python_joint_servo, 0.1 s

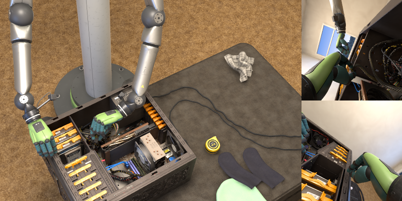R joints 36 6 -21 30 102 -23 -93, 704 -129 678, 37 24 -90, 78 44 44, 0, tips 11 46 120, 22 48 125, 3 54 126, -13 51 122, -27 53 110. L joints 37 8 -65 24 -12 39 14, 621 34 642, 61 -31 -73, -11 88 -47, 2, tips 15 -36 123, 16 -62 125, 7 -44 64, -10 -41 57, -22 -41 51. Camera 1533 134 2211, -57 6 -82, 3 100 5
right.servo_j([0.628, 0.107, -0.365, 0.519, 1.783, -0.397, -1.629])
right.gripper.move(0.000)
right.move_thumb(0.011, 0.046, 0.120)
right.move_index(0.022, 0.048, 0.125)
right.move_middle(0.003, 0.054, 0.126)
right.move_ring(-0.013, 0.051, 0.122)
right.move_little(-0.027, 0.053, 0.110)
left.servo_j([0.654, 0.136, -1.137, 0.419, -0.204, 0.673, 0.240])
left.gripper.move(0.002)
left.move_thumb(0.015, -0.036, 0.123)
left.move_index(0.016, -0.062, 0.125)
left.move_middle(0.007, -0.044, 0.064)
left.move_ring(-0.010, -0.041, 0.057)
left.move_little(-0.022, -0.041, 0.051)

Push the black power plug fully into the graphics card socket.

right.servo_j([0.627, 0.107, -0.365, 0.520, 1.782, -0.397, -1.628])
right.move_thumb(0.011, 0.046, 0.121)
right.move_index(0.023, 0.047, 0.125)
right.move_middle(0.004, 0.051, 0.125)
right.move_little(-0.027, 0.053, 0.109)
left.servo_j([0.652, 0.158, -1.151, 0.475, -0.209, 0.616, 0.268])
left.gripper.move(0.000)
left.move_thumb(0.022, -0.078, 0.098)
left.move_index(0.027, -0.015, 0.093)
left.move_middle(0.007, -0.045, 0.063)
left.move_ring(-0.010, -0.042, 0.056)
left.move_little(-0.021, -0.041, 0.052)
